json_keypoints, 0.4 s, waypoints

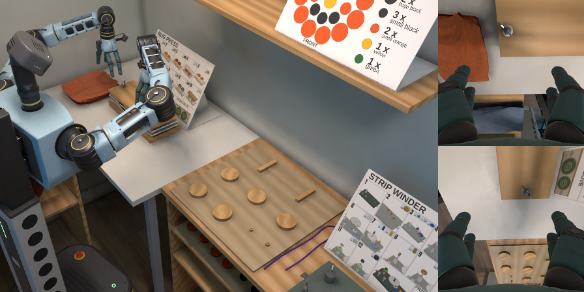R 500 -69 211, -2 -9 -100, 98 -21 0, 112, tips 19 -65 131, 19 66 131, -19 66 131, -19 -66 131. L 540 253 211, -9 1 -100, -21 -98 0, 112, tips 18 66 131, 19 -66 131, -19 -66 131, -19 66 131. Base. Camera -541 -1298 1257, 59 51 -63, 66 -75 1
{"right": {"points": [503.2, -58.4, 331.0, 436.1, -54.9, 211.7, 564.8, -82.5, 211.2], "thumb": [18.9, -65.5, 130.9], "index": [18.6, 65.9, 131.0], "middle": [-18.6, 65.9, 131.3], "ring": [-18.6, -66.2, 131.0]}, "left": {"points": [550.3, 251.4, 330.3, 526.1, 188.7, 211.0, 553.6, 317.5, 210.5], "thumb": [18.2, 65.8, 130.8], "index": [18.6, -66.0, 131.0], "middle": [-18.6, -66.0, 131.1], "ring": [-18.6, 66.0, 131.3]}, "base": [0.0, 0.0, 0.000]}

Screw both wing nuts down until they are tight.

{"done": true}
